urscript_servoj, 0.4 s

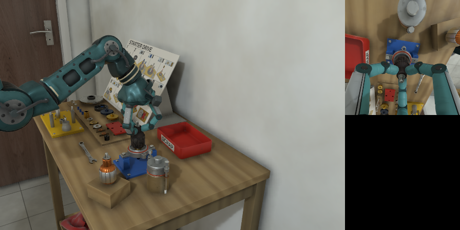R joints -8 25 92 -20 -82 -151, 565 30 111, 0 0 -100, -91 42 0, 16, tips 0 -18 136, 14 8 136, -13 8 136. Torso joints 715. Base. Camera 187 -659 494, 54 75 -39, 81 -58 2
servoj([-0.1393, 0.4350, 1.6027, -0.3547, -1.4331, -2.6355])
rq_move(227)
set_thumb([0.000, -0.018, 0.136])
set_index([0.014, 0.008, 0.136])
set_middle([-0.013, 0.008, 0.136])
set_torso([0.715])
set_base([0.000, 0.000, 0.0000])

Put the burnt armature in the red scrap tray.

servoj([-0.1393, 0.4370, 1.6092, -0.3544, -1.4404, -2.6380])
rq_move(254)
set_thumb([0.000, -0.010, 0.130])
set_index([0.002, 0.001, 0.127])
set_middle([-0.002, 0.002, 0.127])
set_base([0.000, 0.000, -0.0002])
